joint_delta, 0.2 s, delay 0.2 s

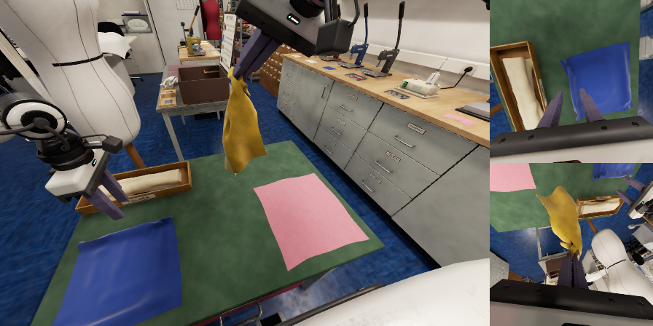R joints 128 49 -88 115 -90 74 -98, 505 -125 1204, 69 27 -67, 2 92 40, 2. L joints 111 43 -114 99 -76 79 141, 475 222 918, 0 0 -100, -100 1 0, 42. Torso joints 324. Base. Head -17 43. Camera 149 -25 1298, 70 -22 -68, -30 -95 0

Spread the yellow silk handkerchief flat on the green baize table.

R519493504514515500521498 L499500500501499499501500 B500500500
